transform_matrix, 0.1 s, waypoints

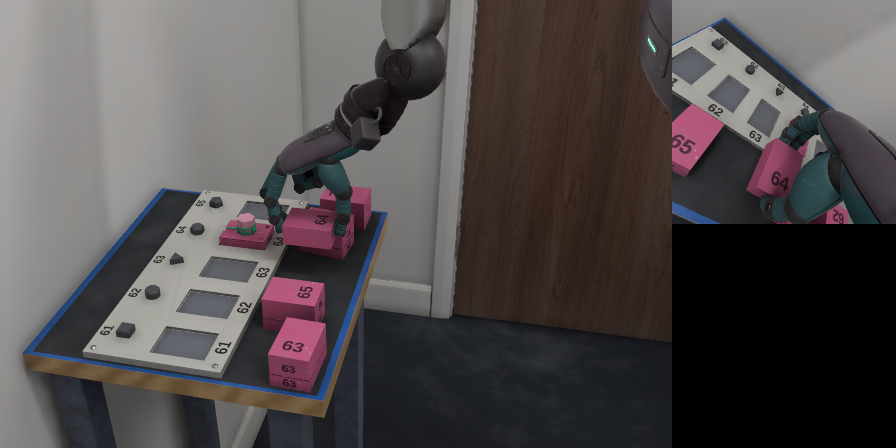R 491 -25 62, 1 0 -100, 100 0 1, 56, tips 15 10 124, 24 80 125, 6 81 125, -10 41 56, -22 41 51. Base. Camera 260 761 572, 21 -82 -53, -97 -24 -1
matrix: -0.002 1.000 0.007 0.491 1.000 0.002 -0.003 -0.025 -0.003 0.007 -1.000 0.062; gripper: 0.056; thumb: 0.015 0.010 0.124; index: 0.024 0.080 0.125; middle: 0.006 0.081 0.125; ring: -0.010 0.041 0.056; little: -0.022 0.041 0.051
base: 0.000 0.000 0.000

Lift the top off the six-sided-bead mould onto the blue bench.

matrix: -0.001 1.000 -0.003 0.482 1.000 0.001 0.008 -0.022 0.008 -0.003 -1.000 0.034; gripper: 0.041; thumb: 0.015 0.021 0.124; index: 0.023 0.075 0.125; middle: 0.006 0.075 0.124; ring: -0.010 0.043 0.055; little: -0.022 0.042 0.050
